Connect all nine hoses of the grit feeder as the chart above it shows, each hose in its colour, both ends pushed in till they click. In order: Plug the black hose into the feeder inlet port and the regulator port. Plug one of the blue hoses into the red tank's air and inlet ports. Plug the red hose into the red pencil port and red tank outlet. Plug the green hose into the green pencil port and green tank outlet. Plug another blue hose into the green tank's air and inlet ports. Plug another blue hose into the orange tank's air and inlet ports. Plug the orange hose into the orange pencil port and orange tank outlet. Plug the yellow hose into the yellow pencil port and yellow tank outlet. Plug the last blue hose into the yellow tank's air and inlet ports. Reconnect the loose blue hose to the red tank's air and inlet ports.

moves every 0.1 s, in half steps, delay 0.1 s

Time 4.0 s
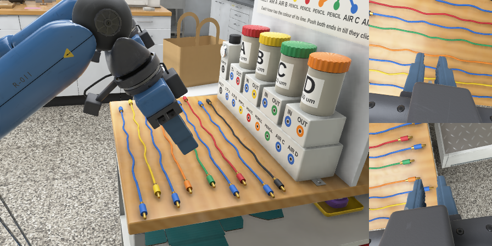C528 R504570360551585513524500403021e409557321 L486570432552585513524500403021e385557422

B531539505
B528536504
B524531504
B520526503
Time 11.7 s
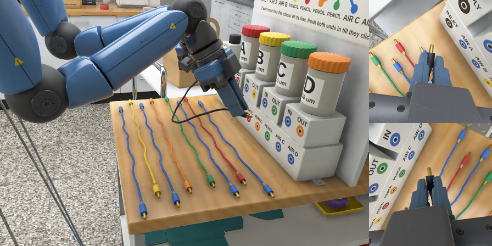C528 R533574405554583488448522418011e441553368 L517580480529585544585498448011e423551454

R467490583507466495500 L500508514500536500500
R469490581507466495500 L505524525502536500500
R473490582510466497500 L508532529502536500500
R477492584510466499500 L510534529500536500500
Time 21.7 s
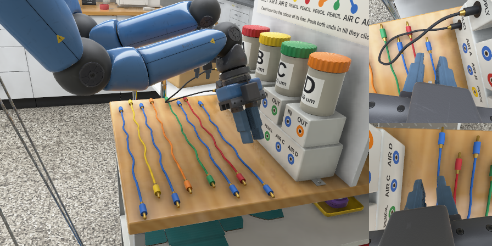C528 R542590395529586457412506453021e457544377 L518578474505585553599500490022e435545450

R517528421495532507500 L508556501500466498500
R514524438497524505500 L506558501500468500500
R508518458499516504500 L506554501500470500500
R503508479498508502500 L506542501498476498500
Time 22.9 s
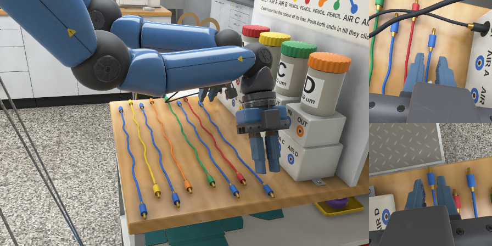C528 R546596378514585449403500474021e466540374 L521596474486585552597500526022e450534450

R505538489
R503538492
R502526498
R500516500
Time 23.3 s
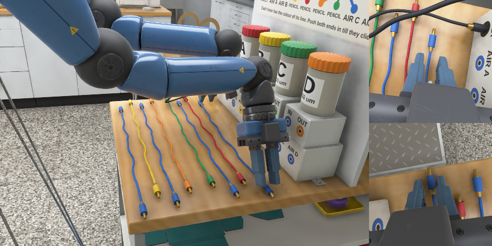C528 R547603376514585449403500474021e467539374 L521596474486585551597500526022e450534450

R500510500
hold
hold
hold
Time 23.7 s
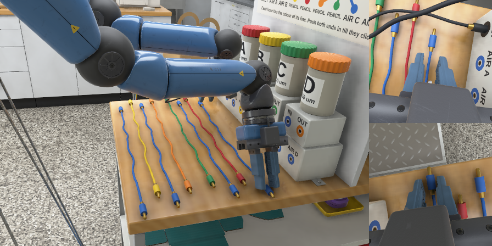C528 R547605376514585449403500474021e468538374 L520596474486585551597500526022e450534450

R500504500502500500479
hold
hold
hold
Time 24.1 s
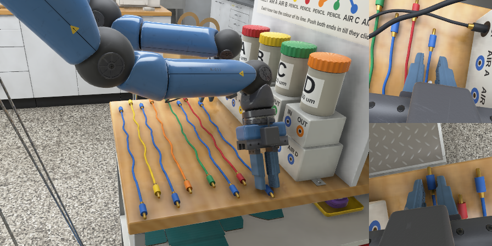C528 R547605376514585449403500474015e468538374 L520596474486585552597500526022e450534450

hold
hold
R502504500500500500500
hold
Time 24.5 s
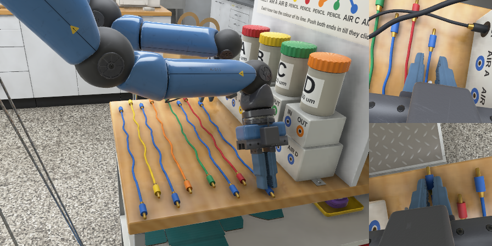C528 R547605376514585449403500474011e468538374 L520596474486585551597500526022e450534450

hold
R502492488
R505482477
R508482471
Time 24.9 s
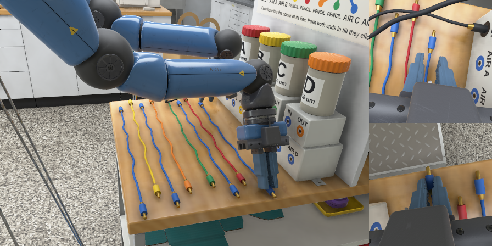C528 R548604375514585449403500474011e468539373 L521596474486585551597500526022e450534450

R508490471
R503496479
hold
hold
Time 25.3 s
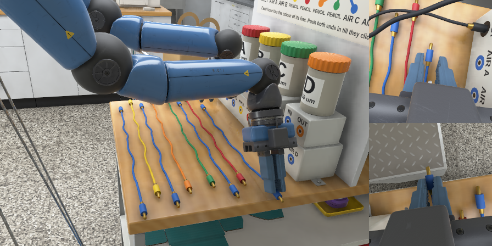C528 R549602370514585449403500474011e467540370 L521596474486585552597500526022e450534450

hold
hold
L499520506
L497538510
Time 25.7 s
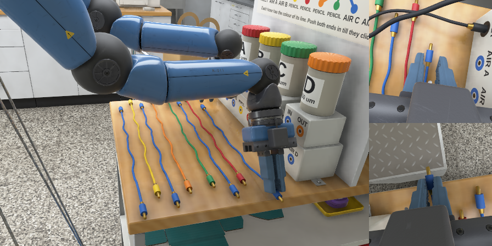C528 R549602370514585449403500474011e467540370 L521597474486585551597500526022e450534450

L497536506
L498526502
L500518500
L500510500
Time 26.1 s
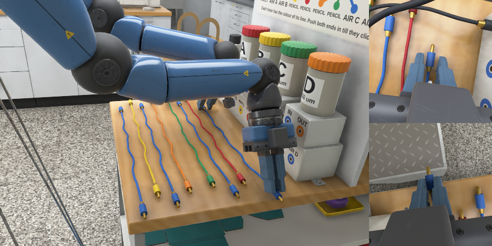C528 R549602370514585449403500474011e467540370 L520604476486585552597500526022e451533450

hold
hold
hold
L500502498500498500479
hold
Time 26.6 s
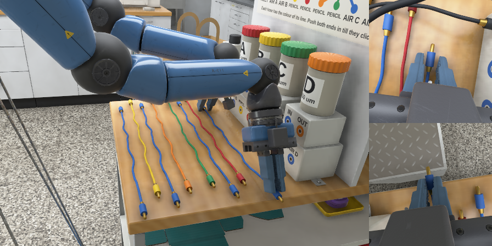C528 R549602370514585449403500474011e467540370 L520605476486585552597500526022e452532450

hold
hold
hold
hold
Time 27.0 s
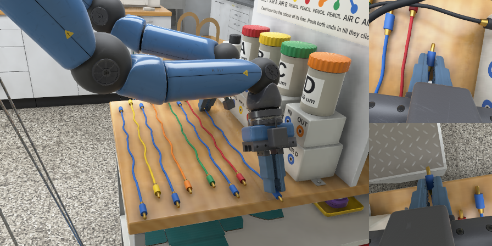C528 R549602370514585449403500474011e467540370 L520605475486585552596500526012e452532450

hold
hold
R495484505500494500500 L499482496498508500500
R485466508500486498500 L497462490498516500500
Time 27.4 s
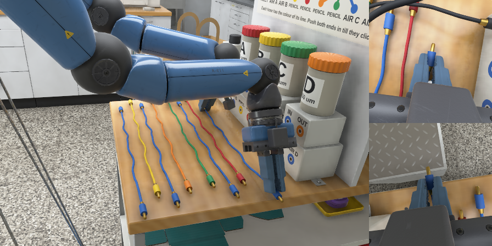C528 R549602370514585449403500474011e467540370 L520605475486584552596500527011e452532450

R462460503501482496500 L478452485500522500500
R441460496501478496500 L457450478502526500500
R428460490501474496500 L438450474502530500500
R419458487503472495500 L425452470502532500500
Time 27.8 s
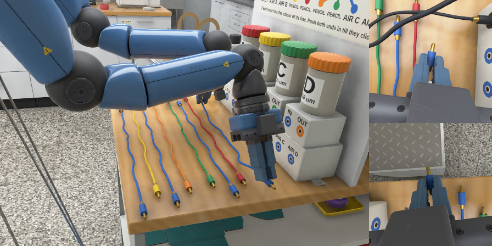C528 R542594371523585453408503461011e455548367 L516596472495585552599500511011e439542449

R416458487503470494500 L419456469502532500500
R416460487501470494500 L417456469500534502500
R420462491501470496500 L421456470500534502500
R425462496503470495500 L428458474502532502500
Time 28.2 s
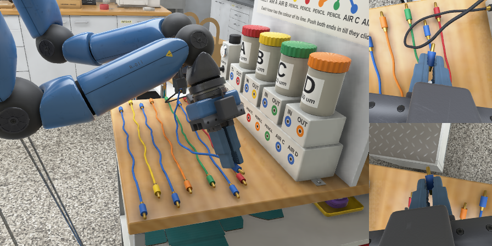C528 R523585368537585462419509441011e432556358 L499585465509585552599499485011e417553449

R439464514503470495500 L451462482502534502500
R458470534506470497500 L481468495500534502500
R480478557506468497500 L520474511500534500500
R499486579506468497500 L554480527500534500500
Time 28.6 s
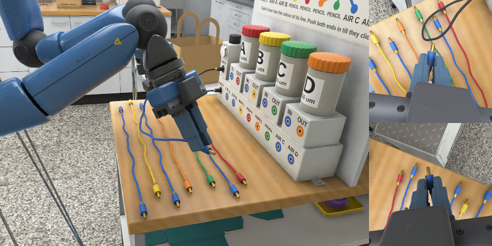C528 R511577370546584472433513427011e417558351 L488578461520585549593500463011e404556451

R510488591506468497500 L576484536500534500500
R515488599508466497500 L586486541500534500500
R515488599508466497500 L586486541500534500500
R513488597508466497500 L584486539502536498500
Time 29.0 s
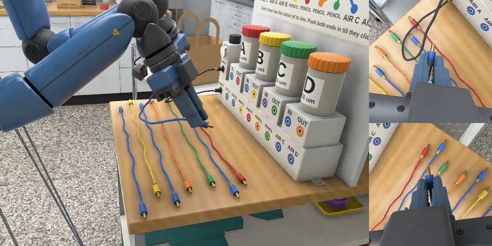C528 R511573390554584491457518412011e420558353 L503573468533585541578500437011e411555452

R515488599508466497500 L582492535502534498500
R517490599508468497500 L577498530500530500500
R519494598508468499500 L566514523500528500500
R523496596508466501500 L549532518500528498500
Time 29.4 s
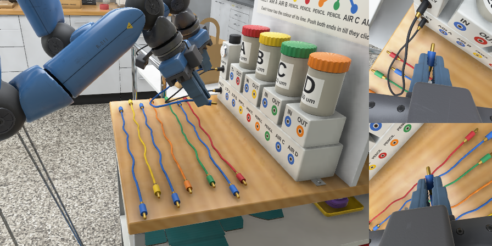C528 R514571409556583507477523405011e427557359 L519572475542585533562500421011e422551456

R527498595508466501500 L528550510500528498500
R529500595510466499500 L511564505500528500500
R529502591508468499500 L500572500500526500500
R528502585508470501500 L498572500500524500500
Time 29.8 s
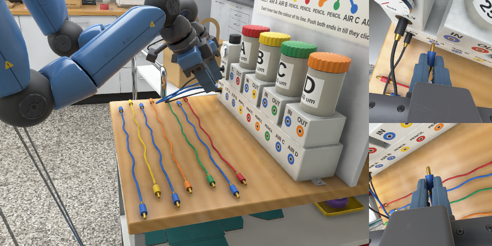C528 R519571431552582525502528404011e436554368 L529580479548585523544500410011e423551458

R524502569506474501500 L502560500500520500500
R519502548504482499500 L506544501498514500500
R509500525504490499500 L506524501
R503498508 L502508500500502498500
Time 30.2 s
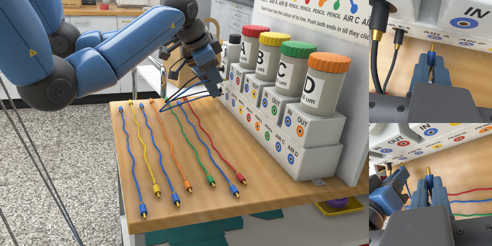C528 R525572449545580540523533408011e443550375 L529595479551585514527500404011e421552459

hold
hold
hold
hold
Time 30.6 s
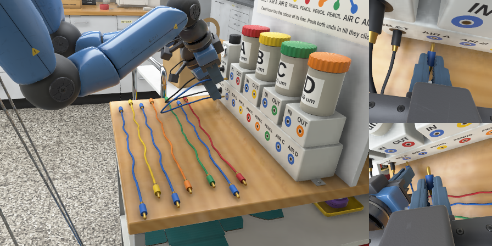C528 R525571450544580541525534409011e444550375 L530596479552584514526500403011e420552459

L508500501500500502500
L517500504499500504500
L523496505
L525496507
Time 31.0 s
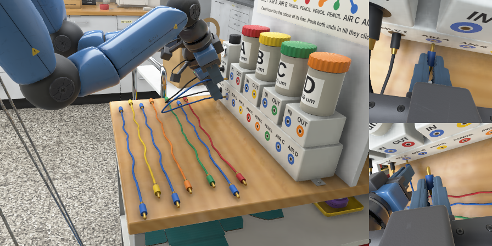C528 R526571450544580541524534409011e444550375 L531597480551585514526500403011e423551460

L529496508
L532494510
L529494508
hold
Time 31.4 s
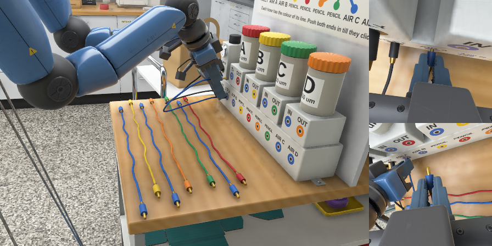C528 R525571450544580541525534409011e444550375 L535596481548587513526500403011e428548461

hold
L521496507
hold
L521496505
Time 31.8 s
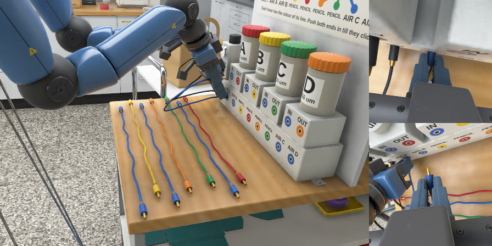C528 R525571450544580541525534409011e444550375 L535596481548587513526500403011e429548461

L513496504
L504496501503500494510
L502496502501500496506
hold
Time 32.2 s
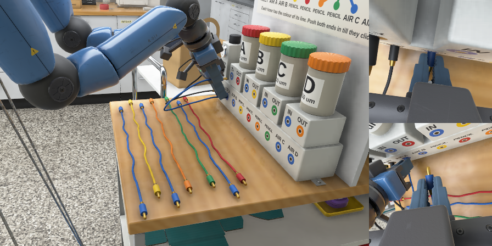C528 R525571450544580541524534409011e444550375 L535596481549586513526500403011e428549461

hold
hold
hold
L498496498
